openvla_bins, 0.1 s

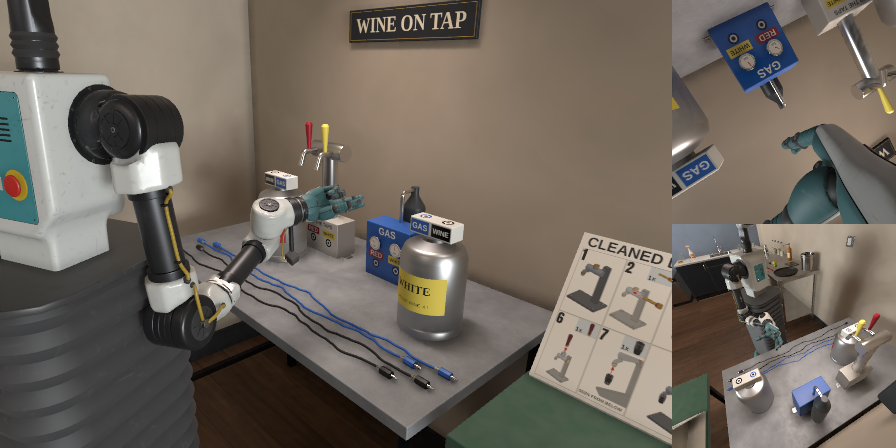R 51 -52 1150, 97 -24 -9, 8 -6 100, 96, tips 15 -11 124, 23 102 126, 6 104 125, -10 40 66, -21 39 60. Base. Camera 1363, 1 -95 -32

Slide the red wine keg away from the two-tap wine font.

128 128 128 128 128 128 255 128 128 128 128 128 128 128 128 128 128 128 128 128 128 128 137 140 138
